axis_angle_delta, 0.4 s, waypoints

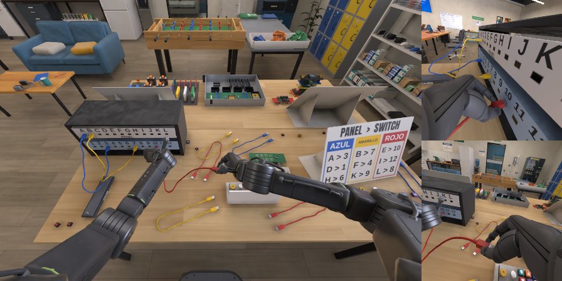R 453 -33 233, 9 52 -85, 98 -18 -1, 3, tips 16 27 104, 17 48 106, 5 38 53, -8 36 47, -18 35 42. L 651 276 90, 73 0 -68, 1 -100 0, 4, tips 13 -28 105, 13 -52 106, 6 -36 60, -8 -34 54, -18 -33 48. Base. Head 0 48. Camera 133 0 741, 67 0 -75, 0 -100 0

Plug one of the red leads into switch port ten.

right position: 0.0 0.0 0.0; gripper: 0.0; thumb: 0.2 1.8 -0.6; index: 0.0 -1.7 -0.7; middle: 0.0 0.0 0.0; ring: 0.0 0.0 0.0; little: 0.1 -0.1 0.1
left position: -1.9 0.2 -0.5; rotation: 0.00 -0.58 -0.82 7.1; gripper: 0.0; thumb: 0.0 -0.2 -0.1; index: 0.0 0.3 -0.1; middle: 0.0 0.0 0.0; ring: 0.0 0.0 -0.1; little: 0.0 0.0 0.1
base: 0.0 0.0 0.0
